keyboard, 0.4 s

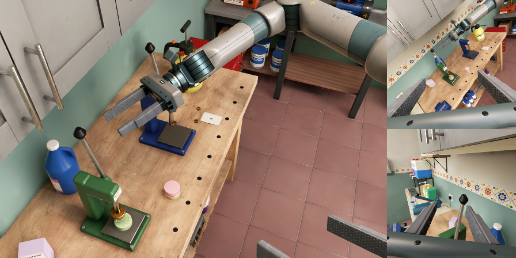R -192 639 614, -77 19 -60, -58 16 80, 70. L 152 474 230, -52 50 69, 86 29 43, 128. Camera 1031, 0 73 68, 100 0 0

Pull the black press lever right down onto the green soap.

esc
